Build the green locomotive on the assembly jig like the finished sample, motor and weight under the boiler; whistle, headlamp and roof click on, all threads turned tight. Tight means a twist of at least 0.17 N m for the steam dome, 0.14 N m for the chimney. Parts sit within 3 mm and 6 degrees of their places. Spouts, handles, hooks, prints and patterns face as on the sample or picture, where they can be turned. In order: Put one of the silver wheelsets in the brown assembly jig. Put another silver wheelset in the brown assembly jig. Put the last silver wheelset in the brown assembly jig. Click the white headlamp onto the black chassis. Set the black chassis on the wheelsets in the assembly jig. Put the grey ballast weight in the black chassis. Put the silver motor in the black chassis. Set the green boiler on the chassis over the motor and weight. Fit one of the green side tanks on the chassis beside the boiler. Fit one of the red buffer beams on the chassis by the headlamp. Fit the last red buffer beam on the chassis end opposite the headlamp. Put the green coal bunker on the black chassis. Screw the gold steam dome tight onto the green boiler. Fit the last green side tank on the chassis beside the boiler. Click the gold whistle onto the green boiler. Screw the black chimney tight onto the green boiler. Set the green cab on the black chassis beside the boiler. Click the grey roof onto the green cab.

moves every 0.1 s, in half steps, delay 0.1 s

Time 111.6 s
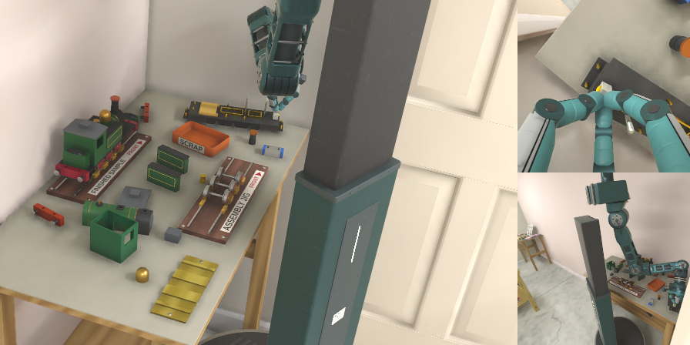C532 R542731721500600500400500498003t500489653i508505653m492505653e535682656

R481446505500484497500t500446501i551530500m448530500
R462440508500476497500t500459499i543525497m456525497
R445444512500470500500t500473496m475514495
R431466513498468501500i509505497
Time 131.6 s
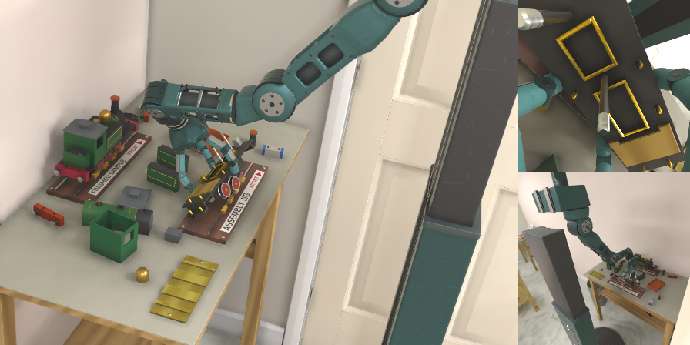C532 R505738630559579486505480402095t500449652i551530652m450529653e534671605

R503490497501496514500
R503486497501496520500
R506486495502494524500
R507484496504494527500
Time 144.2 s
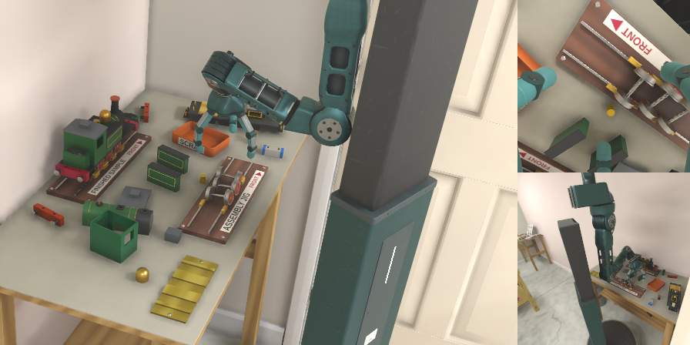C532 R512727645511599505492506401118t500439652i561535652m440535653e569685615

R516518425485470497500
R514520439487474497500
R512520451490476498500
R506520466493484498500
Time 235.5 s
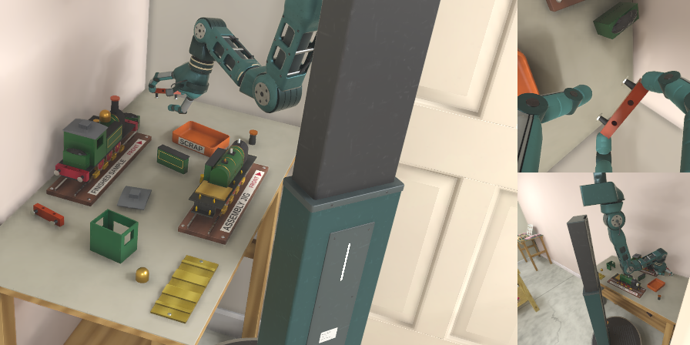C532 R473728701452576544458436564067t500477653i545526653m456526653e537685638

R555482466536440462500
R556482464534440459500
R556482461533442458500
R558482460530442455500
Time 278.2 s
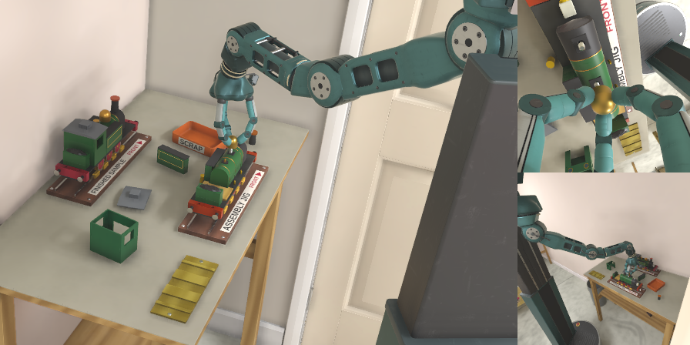C532 R513715635513596476545473415021t500480652i516509653m484509652e559650586

Ri488496495m508495496
Ri488496495m508495496
R501500502i488496495m508495496
Ri488496495m508495496
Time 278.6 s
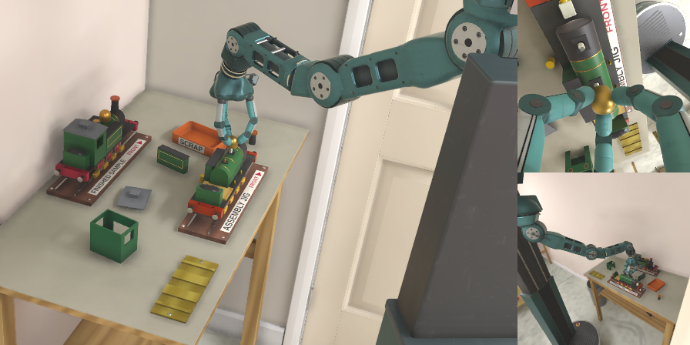C532 R513715635513596476545473415021t500480652i516509653m484509652e559650586

Ri488496495m508495496
Ri488496495m508495496
Ri488496495m508495496
Rt499508497i488496494m508495496
R500504500t499508497i488496494m508495496
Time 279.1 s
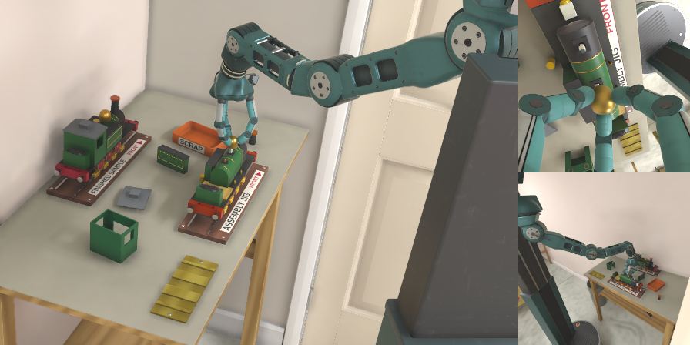C532 R513715636513596476545473415021t500480652i516509653m484509652e559650586

R500508500499500498500t499508497i488497495m508494496
R500512500t499508497i488497495
R498510501t499508497i488497495
R500510500t499508497i488497495
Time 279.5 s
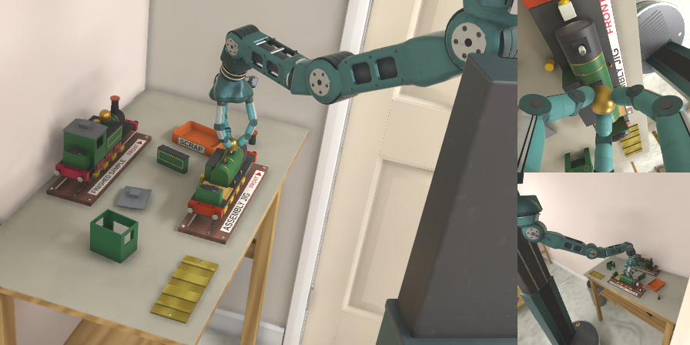C532 R513717636514596475545472415021t500480653i516509652m484509652e558648587

R500510500t499508497i488497495m508494496
R500510500i488497495m508494496
R500508500i488497495m508494496
Ri488497495m508494496
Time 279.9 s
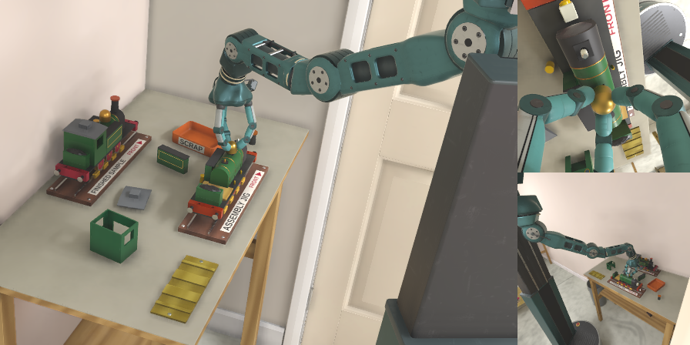C532 R513719636514596475545472415021t500481653i516509653m484509652e558647588

Rt499507497i488497495m509494496
Rt499507497i488497495m509494496
Rt499507497i488497495
R500502500500504500500t499507497i487497495
R503502500500522500500t499508496i486496494m510493495
R503502500500544500500t499509496i484495493m511493494
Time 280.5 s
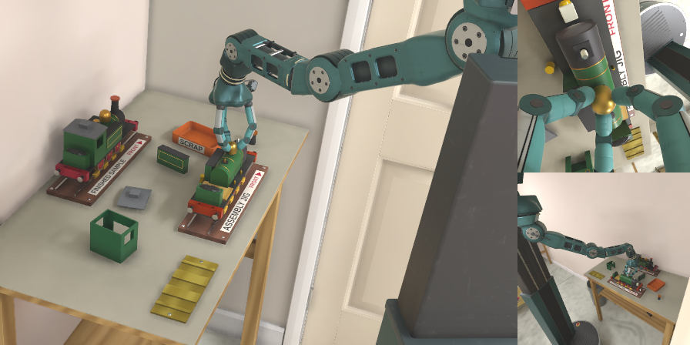C532 R513719636513596475543472414021t500481652i516509653m484509652e558648587

R506502501500576500500t499511495i483495491m512492493
R506500501500602500500t499511495i483495491m512492493
R506500498500616500500i483495492m512492494
R506500498500618500500t499510495i484495492m512492494
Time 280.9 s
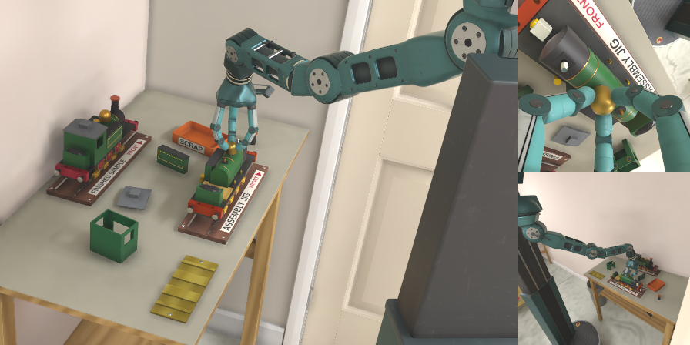C532 R514719636497596472489472405021t500481652i515509652m484509652e558648587

R505500496500616500500t499510495i484495492m512492494
R505500496500616500500t499510495i484496492
R503500495499618498500t499510496i484496492m512492494
R503500495499618498500t499510496i484496493m512492494
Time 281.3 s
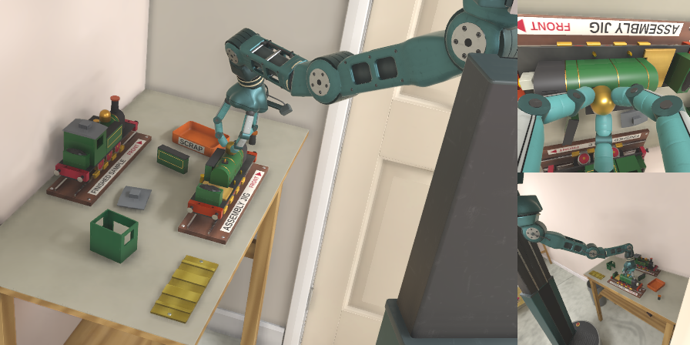C532 R514719635477596484422472444021t500481652i515509652m484509652e558648587

R502500493500616500500t499510496i484496493m512492494
R501500494500616500500t499510496i484496493m512492494
R499500493498616501500i484496492m512492493
R498500494498616501500t499510496i484496492m513492493
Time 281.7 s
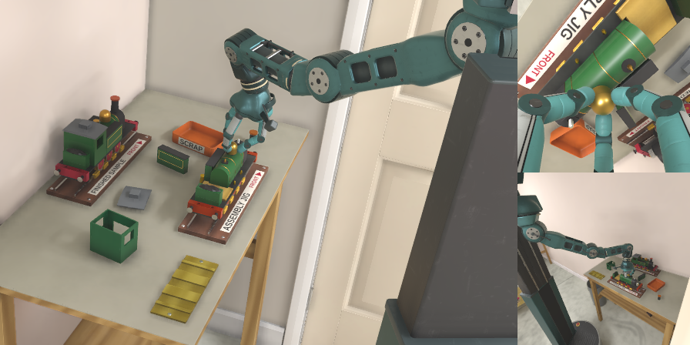C532 R514719635473596507406472521021t500481652i515509652m484509652e557647587

R497500497500616500500t499510496i484496493m512492494
R497500497500618500500t499510496i484496492m511492494
R496500498498618501500t499510496i484496492m512492494
R496500498498616501500t499510496i484496493m512492494
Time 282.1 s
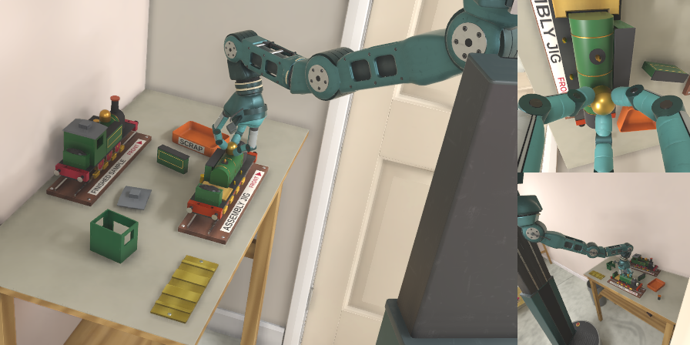C532 R514719634487596525452472583021t500481652i515509652m484509652e557647588

R496500501500616500500t499510496i484496493m512492494
R496502501500618500500t499510496i484496493m512492494
R494500502501618502500t499510495i484496492m513492493
R495500504501616502500t499510496i484496493m512492494
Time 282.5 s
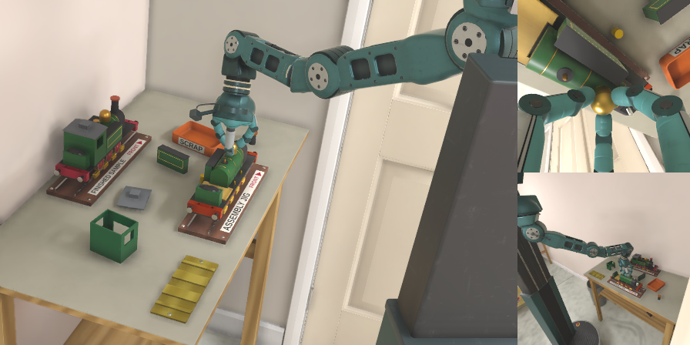C532 R513719635509596526529472591021t500481652i515509652m484509652e557646588

R495502504501616502500t499510496i484496493m512492494
R497500505501618502500t499510496i484496493m512492494
R498500504500618503500t499510496i483496492m512492494
R498502504501616502500t499510496i483496492m513492493
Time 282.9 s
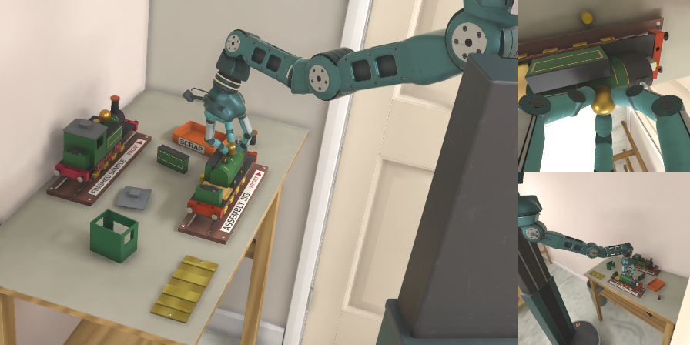C532 R513719635526596512587472540021t500481652i516509652m484509652e558647588

R499502506500616500500t499510496i483496492m513492493
R501500504500610500500t499510496i483496492m512492494
R500500503500588500500t499510496i483496492m512492494
R500502503500560500500t499508496i486497493m511493494
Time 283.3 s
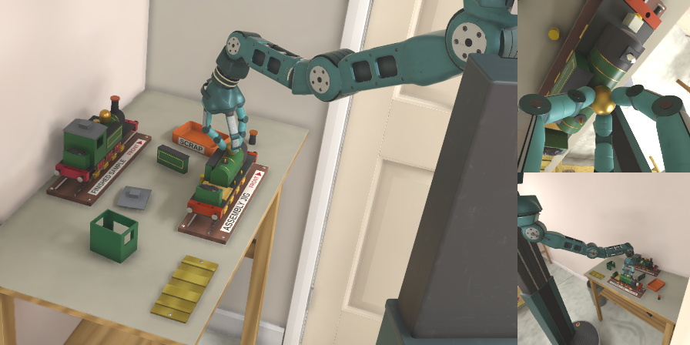C532 R513719636526596490590472466021t500481652i515509652m484509652e558648588

R498502501501530502500t499507497i488498495m508494496
Rt499508497i486497494m510493495
R499500498502500499500t499509496i485496493m511492494
Rt499510495i483495492m513492493
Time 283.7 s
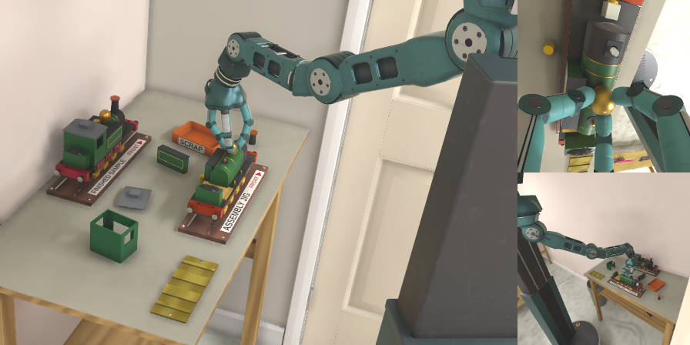C532 R513719636523596486581473449021t500481652i516509652m484509652e558648587

Rt499509496i486496493m511493494
Rt499506498i490498496m507495496
Rt500502499i496499498m503498498
R500502500500496500500t500499500i501500500m499500500
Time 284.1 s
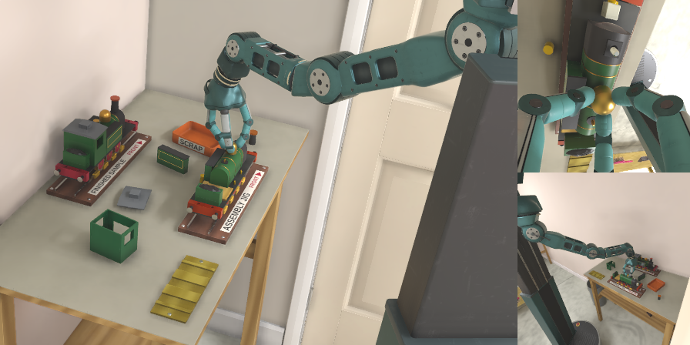C532 R513719636523596486582473449022t500480652i516509652m483510652e558648587

R499502498500482500500t500499500
R500502497500464500500t500498500i501501500m499501500
R499502496499432498500t500498500i502501500m498501500
R501500494499404498500t500496500i504502500m496502500
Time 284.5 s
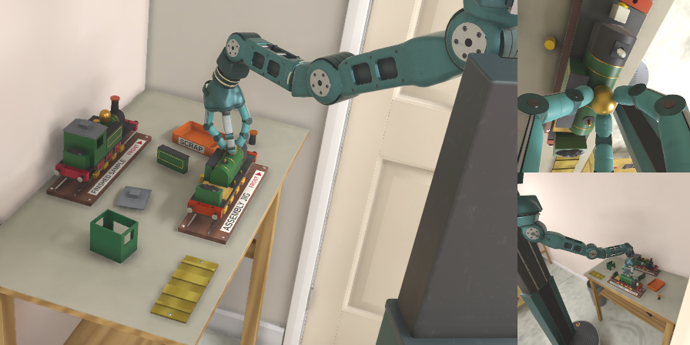C532 R513719635527596492592472472026t500478652i518511653m482510652e558648587

R502498496500388500500t500494500i506503500m495503500
R502500496500384500500t500496500
R503500497500384500500
R503500497498384501500
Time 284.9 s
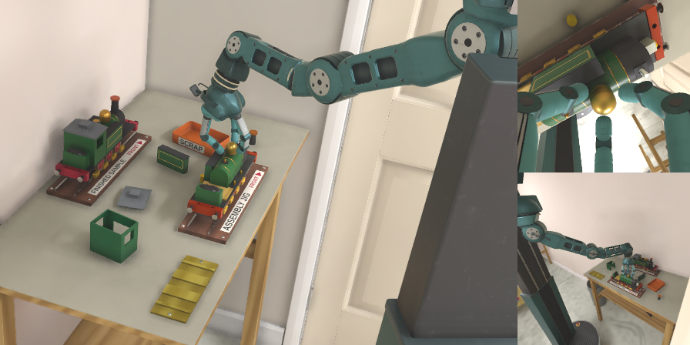C532 R513719635524596514584472547037t500473652i523514653m477513652e558648587

R505500496497384500500
R503500497499382498500
R504500499500382500500
R503500500500384500500
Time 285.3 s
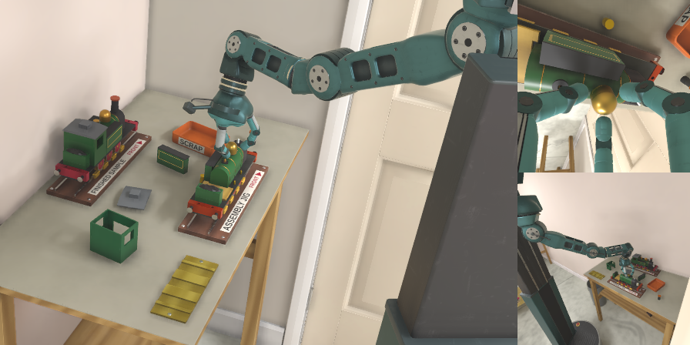C532 R514720635506596527521472594038t500473652i524514653m477513652e558647588

R503498500500384500500
R503498500500384500500
R504500502500384500500
R504500502499384498500
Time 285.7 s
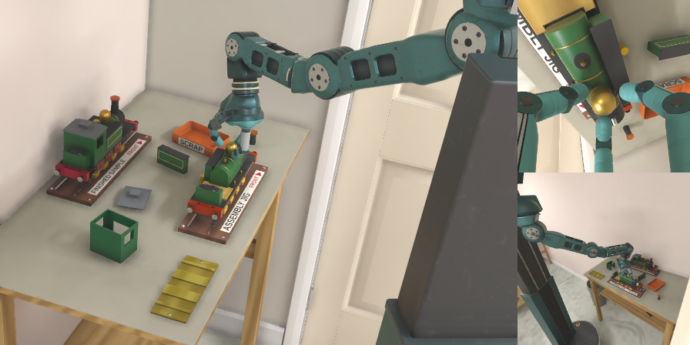C532 R514719635484596523445472579038t500473652i524514653m477513652e558646588

R503500503500382497500
R500500503502382499500
R501500502500384500500
R500500503500384500500
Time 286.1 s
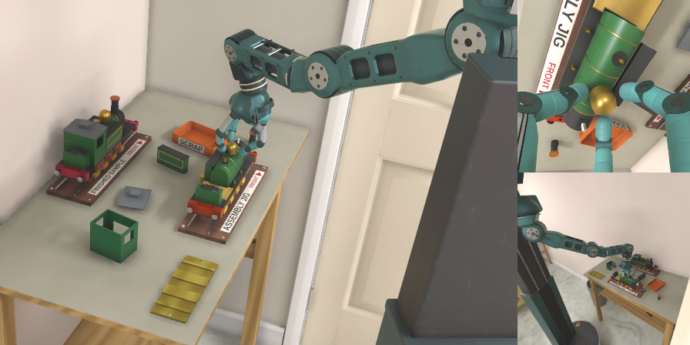C532 R514719635472596504405472513038t500473652i524514653m477513652e557646588

R500500503500384500500
R497500503500384500500
R497500503502384499500
R497500503502382499500
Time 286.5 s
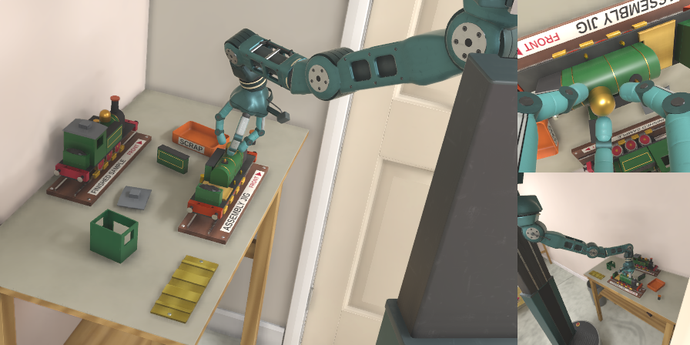C532 R514719635479596482426472438038t500473652i524514653m477513652e557647588

R497500503500384500500
R497500503500384500500
R497500500500384500500
R496500498500386500500
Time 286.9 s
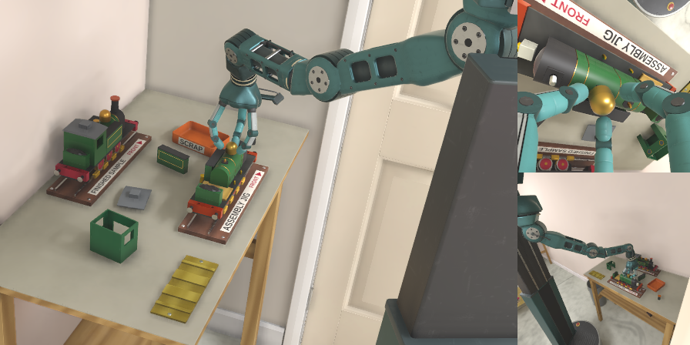C532 R513719635499596472496472404038t500473652i524514653m477513652e558648587

R497500500501406502500
R498500501501432502500
R501500502500462500500
hold
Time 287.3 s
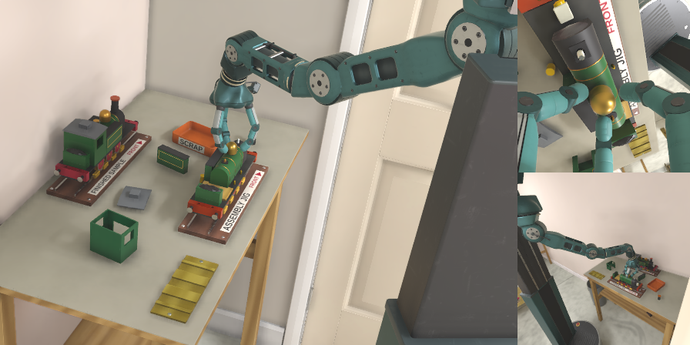C532 R513719636513596476544472415038t500473652i524514653m477513652e558648587

R500500500500498500500
hold
Rt500501500i498499500m501500500
Rt500505500i495497500m504498500
R502500499500502500500
